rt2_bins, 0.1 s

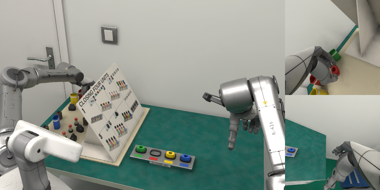R 623 -249 318, 0 0 -100, 100 0 0, 104, tips 9 -10 133, 25 112 135, 7 113 135, -11 113 131. L 717 632 58, 4 0 -100, -100 -1 -4, 29, tips 15 -28 134, 26 -73 135, 7 -73 135, -11 -45 64. Base. Camera -204 -595 959, 64 59 -50, 68 -73 0

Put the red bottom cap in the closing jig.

0 128 128 128 128 128 128 0 128 128 128 128 128 128 128 128 128 128 128 128 128 128 129 128 128 128 223 129 126 127 128 129 128 128 129 128 128 127 127 128 128 128
